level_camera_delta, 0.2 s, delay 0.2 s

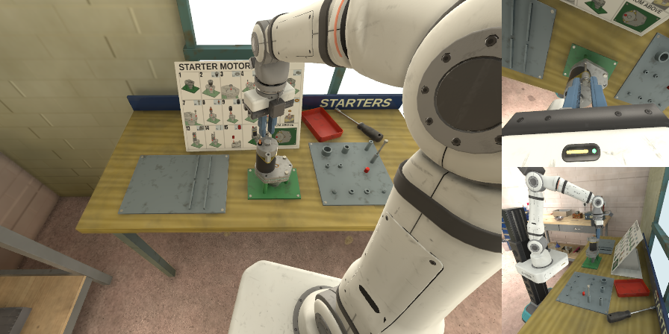R 42 406 441, 0 100 1, 89 0 46, 16. Camera 605, 0 79 62, 100 0 0

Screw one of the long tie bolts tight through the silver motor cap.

R500500500500400499500
